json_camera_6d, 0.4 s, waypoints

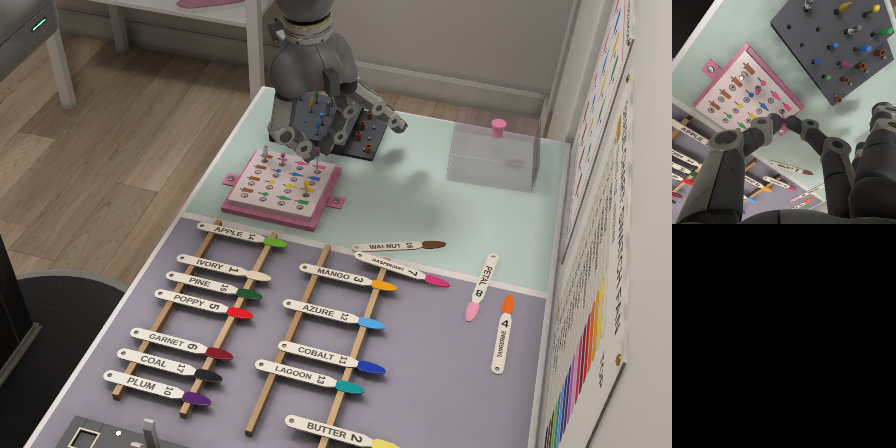R -27 -112 1105, 4 71 71, 87 -37 31, 3, tips 0 -14 176, 30 116 164, 0 12 178, -30 116 164. Base. Camera 739, 3 -73 -68
{"arm": {"position": [-0.027, -0.112, 1.105], "rotation": [-0.483, -0.605, 0.633, 0.875, -0.369, 0.314], "gripper": 0.003, "thumb": [0.000, -0.014, 0.176], "index": [0.030, 0.116, 0.164], "middle": [0.000, 0.012, 0.178], "ring": [-0.030, 0.116, 0.164]}, "base": [0.000, 0.000, 0.000]}

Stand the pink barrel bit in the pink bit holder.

{"arm": {"position": [-0.027, -0.106, 1.110], "rotation": [-0.483, -0.605, 0.633, 0.874, -0.370, 0.314], "gripper": 0.000, "thumb": [0.000, -0.012, 0.175], "index": [0.030, 0.116, 0.164], "middle": [0.000, 0.008, 0.176], "ring": [-0.030, 0.116, 0.164]}, "base": [0.000, 0.000, 0.000]}
